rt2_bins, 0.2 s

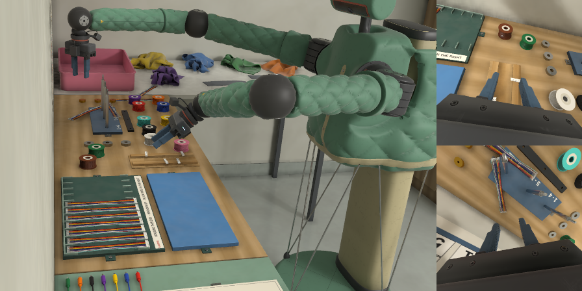R 994 -428 970, -1 0 -100, -78 63 1, 41. L 766 -8 853, 76 -6 -64, -8 -100 -1, 44. Base. Camera 1077 1688 1545, -28 -89 -37, -96 26 9

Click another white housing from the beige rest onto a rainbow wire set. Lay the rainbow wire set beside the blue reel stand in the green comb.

0 130 108 108 129 128 116 159 130 113 125 128 128 127 152 128 128 128
